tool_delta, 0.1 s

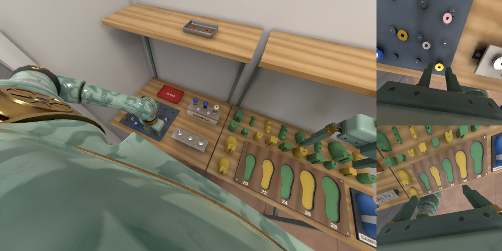R 402 338 113, 0 100 0, 84 0 -54, 110. L -170 600 314, 0 100 0, 90 0 -44, 31. Base. Head 32 59. Camera 631, 0 86 51, 100 0 0

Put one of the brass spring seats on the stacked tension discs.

L500500508 B500500500
